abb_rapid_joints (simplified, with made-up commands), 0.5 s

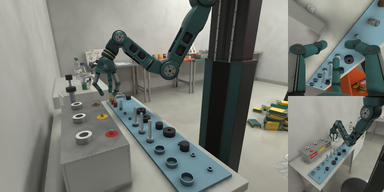R joints 22 21 110 17 -93 160, 500 -132 159, 1 0 -100, -100 -9 -1, 45, tips 0 -31 152, 27 15 153, -27 15 152. Torso joints 698. Base. Camera 661 612 376, -40 -86 -31, -90 43 -4
MoveAbsJ [21.8,20.5,110.1,17.3,-93.2,160.0], v10, fine, tool0;
g_MoveTo 45.0;
Set_thumb [0.0,-30.9,152.3];
Set_index [26.5,15.3,152.5];
Set_middle [-26.7,15.4,152.5];
Set_torso [698.1];
Set_base [0.0,0.0,0.0];

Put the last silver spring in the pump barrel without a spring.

MoveAbsJ [35.4,13.1,109.1,16.8,-85.4,157.6], v300, fine, tool0;
g_MoveTo 45.2;
Set_thumb [0.0,-30.3,152.3];
Set_index [26.2,15.4,151.9];
Set_middle [-26.4,15.5,151.8];
